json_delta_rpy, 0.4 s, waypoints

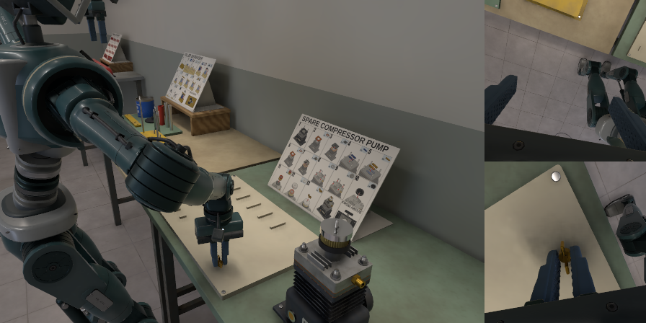R 282 -368 27, -1 -1 -100, -93 36 1, 14. L 283 395 512, 0 0 -100, 0 -100 0, 110. Base. Camera -95 -960 605, 55 73 -40, 80 -60 0

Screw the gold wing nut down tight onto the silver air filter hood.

{"right": {"position": {"x": 23.6, "y": -83.0, "z": 132.1}, "rotation": {"roll": 0.4, "pitch": 0.1, "yaw": 21.0}, "grip": 0.00}, "left": {"position": {"x": -0.2, "y": 0.1, "z": 0.2}}, "base": {"forward": -0.1, "left": -0.2, "turn_left": 0.0}}
